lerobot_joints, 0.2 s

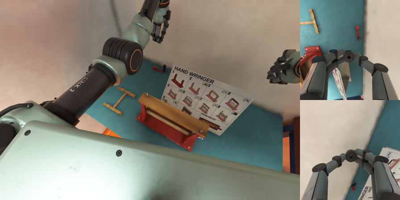R joints 24 52 138 31 -109 -154, 506 -400 395, 70 -32 -64, -70 -11 -71, 20, tips 0 -18 145, 12 20 146, -12 18 146. L joints 78 -17 40 -4 -112 167, 688 64 350, 10 -2 -100, 88 -46 9, 20, tips 0 18 145, 12 -19 146, -12 -18 146. Torso joints 749. Base. Camera 121 9 692, 47 9 -87, 19 -98 0
{"right_j1.pos": 24.3, "right_j2.pos": 52.0, "right_j3.pos": 138.1, "right_j4.pos": 30.9, "right_j5.pos": -109.4, "right_j6.pos": -154.1, "right_grip.pos": 16, "right_thumb_x.pos": 0.0, "right_thumb_y.pos": -17.7, "right_thumb_z.pos": 144.9, "right_index_x.pos": 11.5, "right_index_y.pos": 19.7, "right_index_z.pos": 146.1, "right_middle_x.pos": -11.5, "right_middle_y.pos": 18.1, "right_middle_z.pos": 146.3, "left_j1.pos": 78.0, "left_j2.pos": -16.5, "left_j3.pos": 39.7, "left_j4.pos": -4.1, "left_j5.pos": -112.2, "left_j6.pos": 166.8, "left_grip.pos": 16, "left_thumb_x.pos": 0.0, "left_thumb_y.pos": 18.4, "left_thumb_z.pos": 145.0, "left_index_x.pos": 11.5, "left_index_y.pos": -18.8, "left_index_z.pos": 145.9, "left_middle_x.pos": -11.5, "left_middle_y.pos": -18.4, "left_middle_z.pos": 146.2, "t1.pos": 748.7, "forward.pos": 0.0, "left.pos": 0.0, "turn_left.pos": 0.0}

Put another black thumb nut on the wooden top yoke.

{"right_j1.pos": 24.5, "right_j2.pos": 51.4, "right_j3.pos": 138.0, "right_j4.pos": 30.4, "right_j5.pos": -109.7, "right_j6.pos": -154.6, "right_grip.pos": 4, "right_thumb_x.pos": 0.0, "right_thumb_y.pos": 0.6, "right_thumb_z.pos": 136.9, "right_index_x.pos": 11.5, "right_index_y.pos": 5.6, "right_index_z.pos": 140.9, "right_middle_x.pos": -11.5, "right_middle_y.pos": 3.1, "right_middle_z.pos": 140.8, "left_j1.pos": 78.0, "left_j2.pos": -16.5, "left_j3.pos": 39.6, "left_j4.pos": -4.1, "left_j5.pos": -112.2, "left_j6.pos": 166.8, "left_grip.pos": 4, "left_thumb_x.pos": 0.0, "left_thumb_y.pos": 0.6, "left_thumb_z.pos": 137.4, "left_index_x.pos": 11.5, "left_index_y.pos": -4.0, "left_index_z.pos": 140.1, "left_middle_x.pos": -11.5, "left_middle_y.pos": -4.7, "left_middle_z.pos": 141.2, "t1.pos": 748.7, "forward.pos": -32.1, "left.pos": 33.2, "turn_left.pos": -3.4}
